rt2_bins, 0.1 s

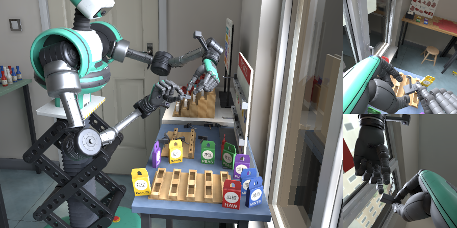R 437 -144 275, 71 -71 -2, 12 9 99, 0, tips 15 38 124, 17 53 126, 6 45 63, -10 43 55, -22 42 51. L 481 -120 291, -61 -38 -70, -55 83 3, 18, tips 15 -24 124, 15 -70 126, 6 -44 74, -10 -40 66, -21 -39 60. Base. Camera 528 -1213 583, -11 94 -33, 99 11 0

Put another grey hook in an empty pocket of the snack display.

0 128 128 128 128 128 128 254 128 128 128 128 128 128 128 128 128 128 128 128 128 128 128 124 125 123 128 129 128 207 128 128 128 128 128 128 128 128 128 128 128 128 128 128 128 128 128 128
